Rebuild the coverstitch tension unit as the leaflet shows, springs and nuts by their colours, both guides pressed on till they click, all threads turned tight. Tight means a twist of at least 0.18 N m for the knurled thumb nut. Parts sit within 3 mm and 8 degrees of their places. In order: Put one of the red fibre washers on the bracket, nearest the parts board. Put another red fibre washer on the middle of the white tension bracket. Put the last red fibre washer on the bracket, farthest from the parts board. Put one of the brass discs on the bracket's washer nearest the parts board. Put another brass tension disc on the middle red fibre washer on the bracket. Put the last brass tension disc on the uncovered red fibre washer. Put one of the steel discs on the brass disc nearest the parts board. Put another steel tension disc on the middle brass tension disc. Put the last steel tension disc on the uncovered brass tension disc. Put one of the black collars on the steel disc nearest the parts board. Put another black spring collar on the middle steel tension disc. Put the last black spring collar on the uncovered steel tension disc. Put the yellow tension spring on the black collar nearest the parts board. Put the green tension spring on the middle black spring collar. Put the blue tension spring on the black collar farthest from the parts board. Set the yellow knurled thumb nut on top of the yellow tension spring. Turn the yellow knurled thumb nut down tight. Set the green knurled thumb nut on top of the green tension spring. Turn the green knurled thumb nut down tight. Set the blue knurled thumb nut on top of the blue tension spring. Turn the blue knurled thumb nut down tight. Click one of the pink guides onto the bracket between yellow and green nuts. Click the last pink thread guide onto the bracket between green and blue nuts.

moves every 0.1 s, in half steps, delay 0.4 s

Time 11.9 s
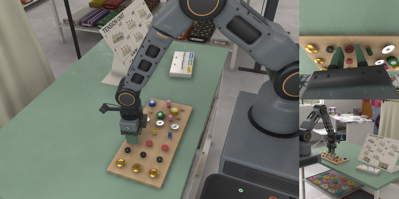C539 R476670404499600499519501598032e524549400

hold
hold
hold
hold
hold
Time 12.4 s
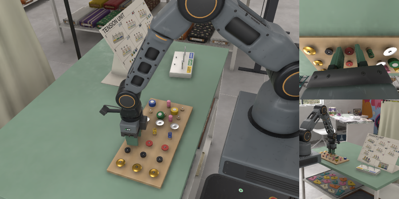C539 R476671404499600499519501598032e523550400

R500496500500500500494
R502476504
R505454511
R519440538
R532442564
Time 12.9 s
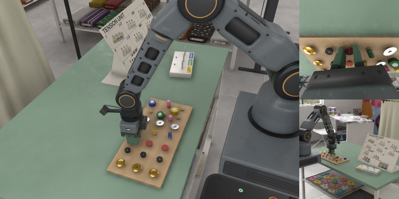C539 R476671404499600499519501598023e523550400

R540450585
R545462594
R548472599
R549478601
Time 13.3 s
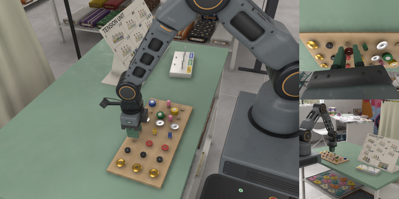C539 R477663407499600499519501598023e528544401

R549482601
R549486601
R549488603
R548490604
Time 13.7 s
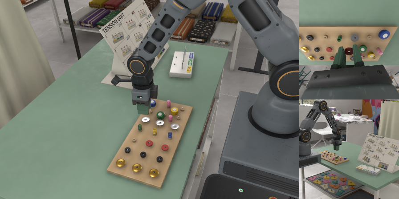C539 R486654426499600499519501598023e537538410

R548492604
R548496604
R549496603
R549498603501500497500
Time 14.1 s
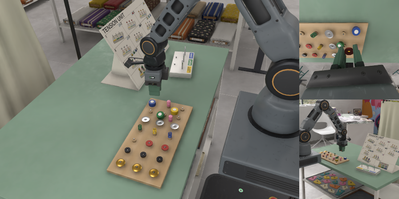C539 R496651447499600499519501598023e544536419

R548500604
R548502604
R549504603
R549506603
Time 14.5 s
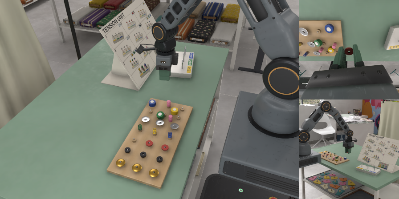C539 R506649469499600499519501598023e549538428

R546510600
R541512591
R531518565
R518522540
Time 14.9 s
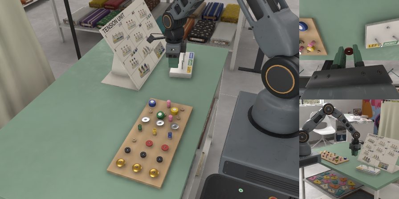C539 R516649490500600499519501598023e553543439

R509516518
hold
hold
hold
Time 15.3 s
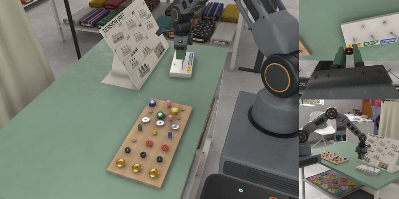C539 R525652508500600499519501598022e556550449

R501508502
R504514503501500502500
R503512501
R500504500
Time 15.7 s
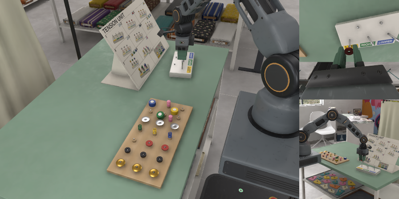C539 R526654511500600500519500598023e556552450

hold
hold
R501502502
R501506502
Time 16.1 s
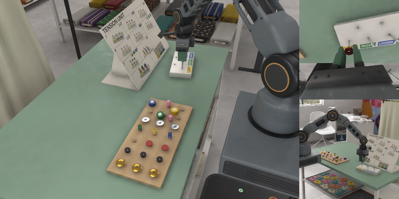C539 R527656511499600500519500598022e556553451

R501508502
R501510502
R500510500
R500510500
hold
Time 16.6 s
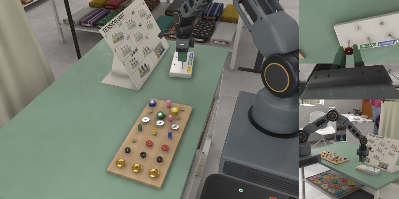C539 R527656511499600500519500598023e556554451

R500508500
hold
hold
R500514500
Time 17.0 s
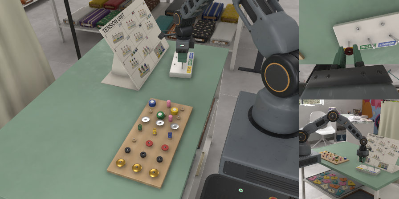C539 R527657511499600500519500598022e556555452

R502530499
R502540499
R503544501
R503536501
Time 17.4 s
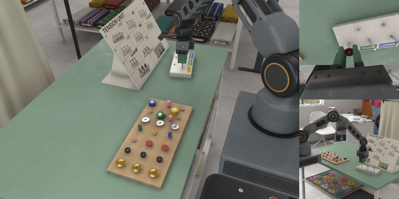C539 R526659511499600500519500598022e556555452

R502526499499500498510
R502512499
hold
hold
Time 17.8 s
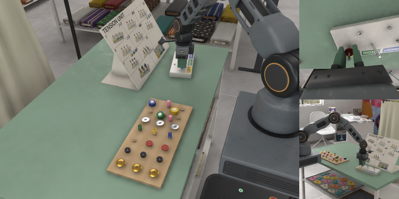C539 R526666511499600500519500598022e555559454

R498494501
R498468501
R499438498
R495418487
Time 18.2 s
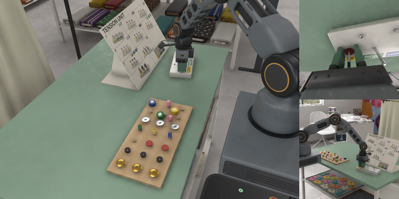C539 R527669511499600500519500598032e554561456

R489416470
R477440440
R469470412
R466490396
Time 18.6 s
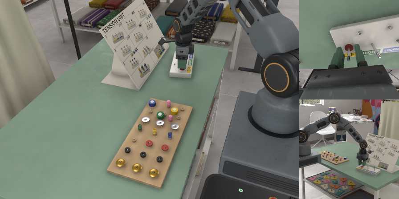C539 R527663511499600500519500598032e555557454

R465494395
R465496395
R463498395
R463498395
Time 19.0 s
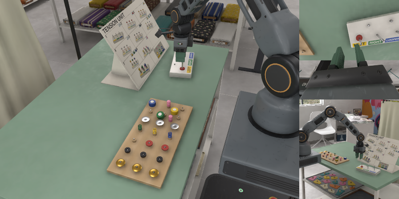C539 R523650500499600500519500598032e556546444

R465500395
R465502395
R465504395
R463506395
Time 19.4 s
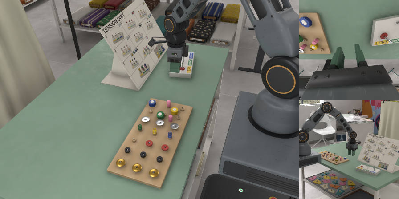C539 R515649478500600500519500598032e553538432

R463506395
R463508395
R463508395
R463512395
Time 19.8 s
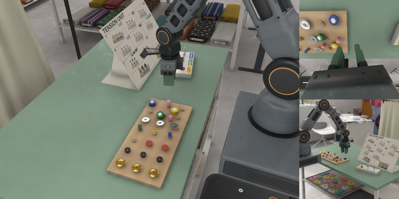C539 R508650456500600500519500598032e550534422

R464514397499500503500
R464518397
R464522397
R465530403
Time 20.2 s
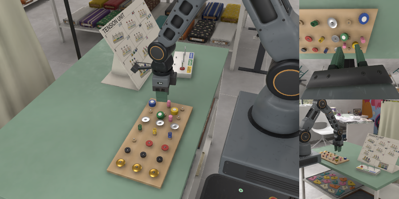C539 R501651434500600500519500598032e546533412

R469538415
R478542442
R487540471
R496524491
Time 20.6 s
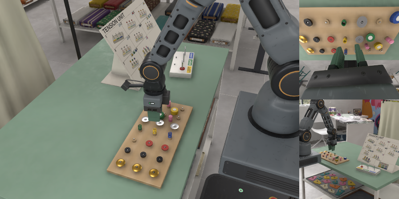C539 R493655412499600500519500598032e540534403

hold
hold
R500500500
R500502500
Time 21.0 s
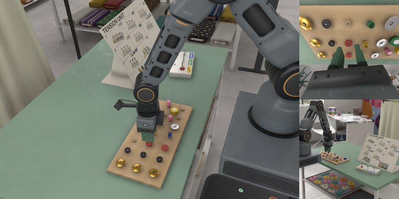C539 R489663399499600500519500598032e532539397

R500512500
R498522501
R498528501
R498528501
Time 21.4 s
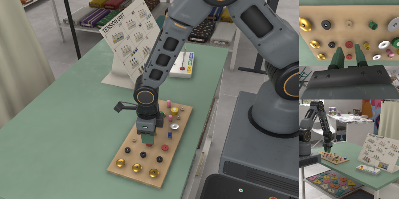C539 R489664399499600499519501598032e532540397

R500522500
R500514500
R500506500
hold
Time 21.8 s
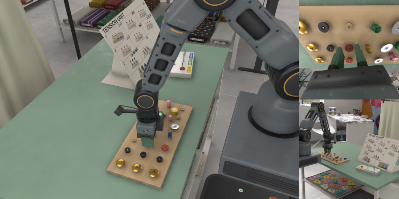C539 R489668399499600499519501598032e529543397

hold
R500500500500500500485
hold
hold
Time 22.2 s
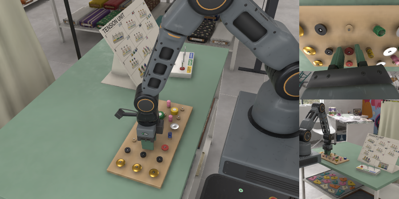C539 R489671399499600499519501598032e527545397

hold
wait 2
R501488502
R503468505
R507452523
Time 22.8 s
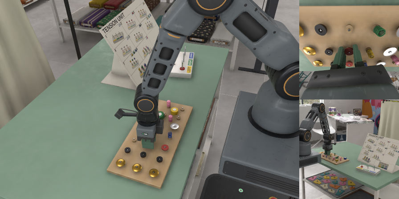C539 R489671399499600499519501598023e527545397

R516446555
R527454580
R531464592
R532474596
R532478600
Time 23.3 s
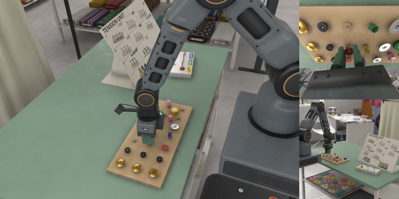C539 R489667400498600499519501598023e531541398

R533482602
R533486602
R533488602
R532490603
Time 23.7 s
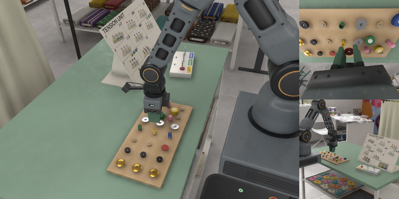C539 R495657419498600499519501598023e539535407

R532492603501500497500
R532494603
R534494604
R534496604
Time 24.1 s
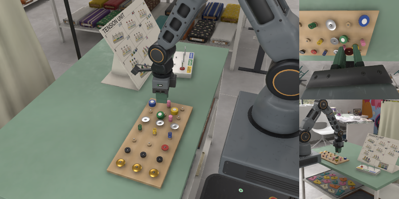C539 R502654440498600499519501598023e545534416

R532498605
R532498603
R532498603
R533500602
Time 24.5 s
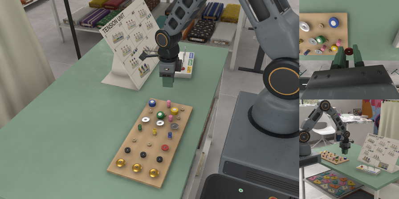C539 R508652459499600499519501598023e549536426

R534502604
R534502604
R532504603
R532506603
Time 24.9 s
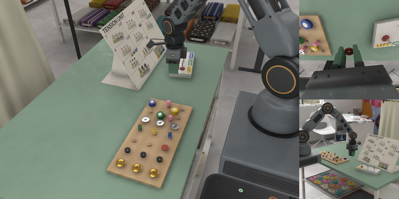C539 R516651483499600499519501598023e552541436

R532508598
R532510594
R525514577
R515520553
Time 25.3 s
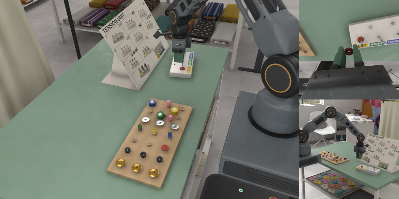C539 R522651502499600499519501598023e555549447

R506518526
R503510510
hold
hold
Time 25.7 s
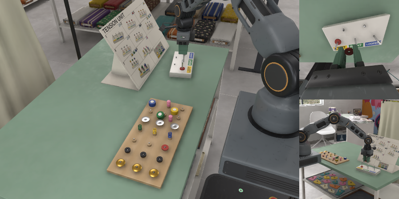C539 R529654523499600499519501598023e558560457

hold
R499502498
hold
R499506498501500502500
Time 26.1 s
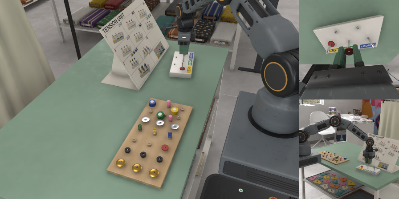C539 R530656527499600500519500598023e558564459

R500508500
R500510500
R500510500
R500506500
hold
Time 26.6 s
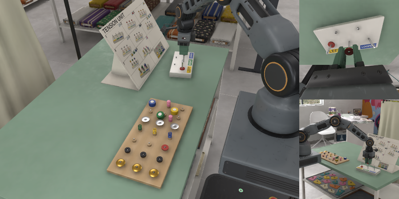C539 R530657527499600500519500598023e558564459

hold
R500514500
R500530500
R500542500
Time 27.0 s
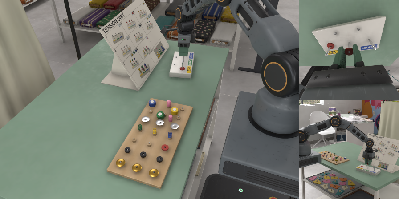C539 R530658527499600500519500598023e558565459

R500542500
R500534500
R500524500500500500510
hold
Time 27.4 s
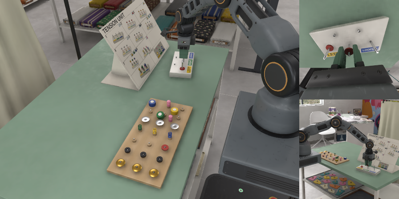C539 R530662527499600500519500598023e558567460

R500504500
hold
hold
hold
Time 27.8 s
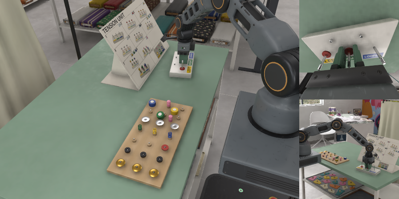C539 R530669527499600500519500598023e557571462

R500494500
R500466500
R498434496
R496414484
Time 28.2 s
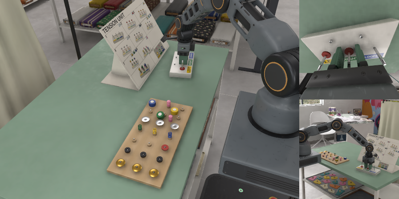C539 R530669527499600500519500598032e557572462

R491418464
R486444431
R480472403
R476488389
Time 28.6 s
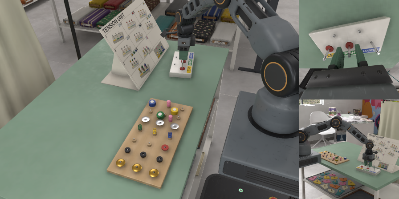C539 R530660526499600500519500598033e558567460

R475492387
R476496386
R476498386
R475500387
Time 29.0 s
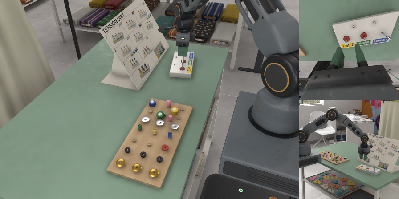C539 R527650514499600500519500598033e558552451

R475500387
R476502386
R476502386
R475502387
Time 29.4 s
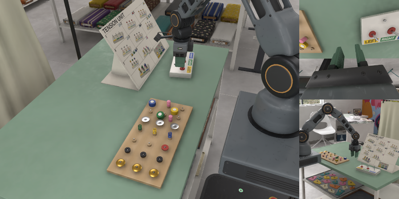C539 R522649490499600501519500598033e556541438

R475504387
R475506387
R476508389
R476508389
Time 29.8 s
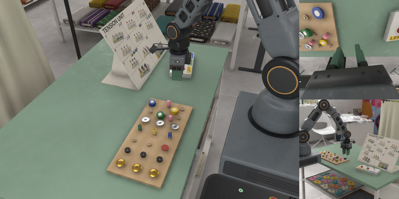C539 R517649464499600501519500598033e554534427

R475510387
R475512387
R474514390
R474518390
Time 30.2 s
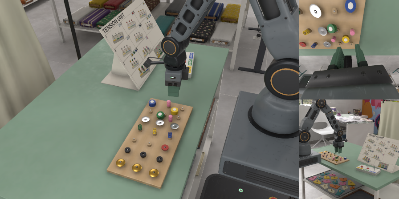C539 R512651440499600500519500598033e552530416

R474522390
R477530395
R478536408
R486540436
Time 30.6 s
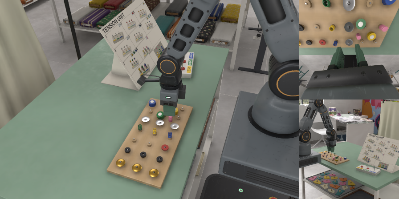C539 R507653420499600500519500598033e548530406

R490538467
R494524487
R498510496
hold
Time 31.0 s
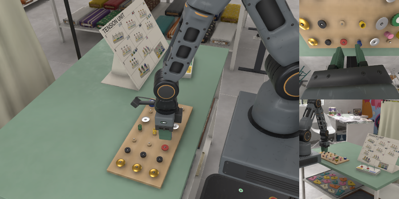C539 R503659398499600500519500598033e541533396

hold
R500510500
R500522500
R500530500
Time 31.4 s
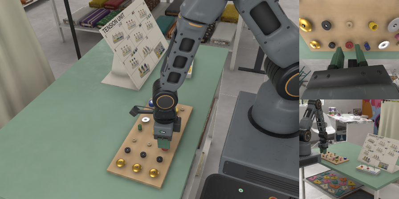C539 R502664394499600500519500598033e536536394

R500528500
R500520500
R500514500
hold
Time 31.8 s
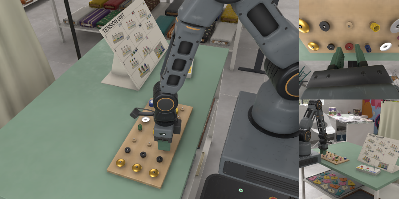C539 R502666394499600500519501598033e535538394

hold
R500500500
R500500500500498500484
hold
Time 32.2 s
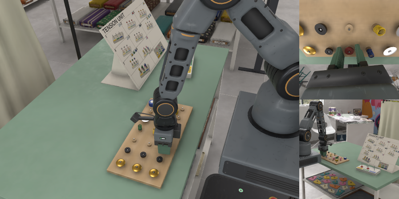C539 R502671394499600500519501598033e531541394

hold
hold
hold
hold
hold
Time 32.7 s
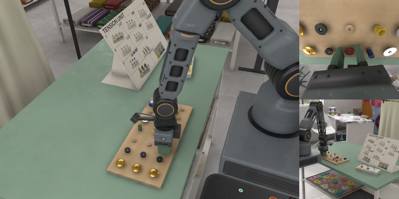C539 R502671394499600500519501598033e531541394

hold
R502488504
R502466508
R505450529
R513448561
R519456587
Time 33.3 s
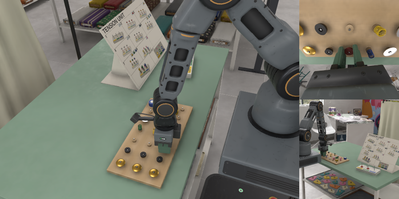C539 R502671394499600500519501598022e531541394

R521464599
R523474605
R523480607
R523484607
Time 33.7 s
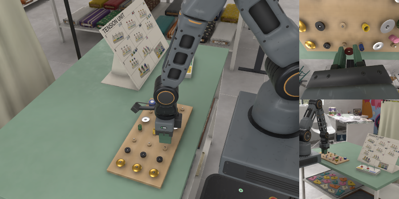C539 R503664398499600500518501598022e538535397

R523484607
R522486610
R522490610
R524492609
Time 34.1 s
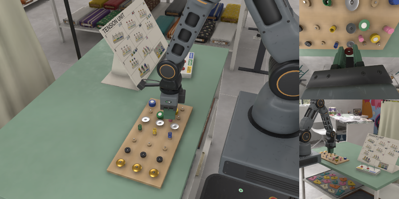C539 R508656421498600499518501598022e546531408

R524494609
R522494610
R523496612
R523496612
